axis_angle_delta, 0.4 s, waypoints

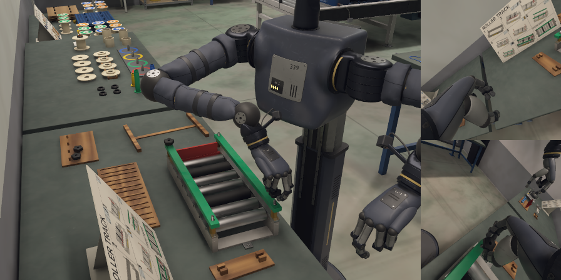R 313 139 141, -1 -1 -100, 5 100 -1, 28, tips 15 25 124, 24 67 125, 6 68 125, -10 42 56, -22 42 51. L 416 461 231, 0 0 -100, -97 25 0, 33, tips 15 -23 124, 23 -70 125, 6 -71 125, -10 -41 66, -21 -40 60. Base. Camera 1078 721 830, -59 -65 -49, -73 68 -2

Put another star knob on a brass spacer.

right position: 0.0 0.0 -0.2; rotation: 0.92 -0.29 -0.26 0.4; gripper: 1.3; thumb: 0.1 1.1 -0.3; index: -0.1 -0.6 -0.2; middle: 0.0 -0.5 -0.2; ring: 0.0 -0.1 0.1; little: 0.0 0.0 0.0
left position: 0.0 -0.1 0.0; rotation: 0.06 -0.04 1.00 0.5; gripper: 3.3; thumb: 0.0 -0.1 0.0; middle: 0.0 0.0 0.0; ring: 0.0 0.0 0.0; little: 0.0 0.0 -0.1
base: 0.0 0.0 0.0
